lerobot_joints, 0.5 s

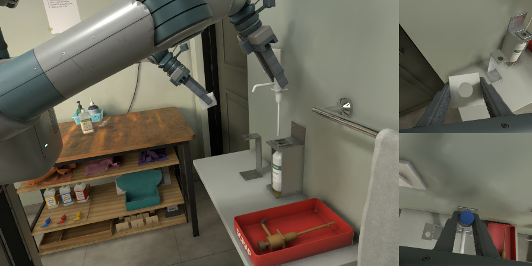R joints 113 19 -98 79 -95 78 -120, 787 -77 364, 50 1 -87, 1 -100 0, 29. L joints 99 55 -91 128 -120 70 -116, 644 211 271, 66 -18 -73, -26 -97 0, 57. Torso joints 688. Base. Camera 391 -816 522, 18 92 -34, 97 -23 -9
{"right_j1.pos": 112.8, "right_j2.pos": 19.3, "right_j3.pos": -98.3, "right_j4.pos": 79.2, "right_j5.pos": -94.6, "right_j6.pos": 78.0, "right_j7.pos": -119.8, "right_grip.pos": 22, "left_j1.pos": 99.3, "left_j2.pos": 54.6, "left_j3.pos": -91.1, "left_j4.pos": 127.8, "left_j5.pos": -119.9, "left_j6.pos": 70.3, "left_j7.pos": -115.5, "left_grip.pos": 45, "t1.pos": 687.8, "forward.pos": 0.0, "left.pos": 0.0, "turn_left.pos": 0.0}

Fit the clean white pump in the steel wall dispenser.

{"right_j1.pos": 112.6, "right_j2.pos": 20.3, "right_j3.pos": -98.4, "right_j4.pos": 78.9, "right_j5.pos": -94.8, "right_j6.pos": 77.7, "right_j7.pos": -121.1, "right_grip.pos": 0, "left_j1.pos": 99.3, "left_j2.pos": 54.5, "left_j3.pos": -91.1, "left_j4.pos": 127.8, "left_j5.pos": -119.9, "left_j6.pos": 70.3, "left_j7.pos": -115.5, "left_grip.pos": 37, "t1.pos": 687.8, "forward.pos": 0.0, "left.pos": 0.0, "turn_left.pos": 0.0}
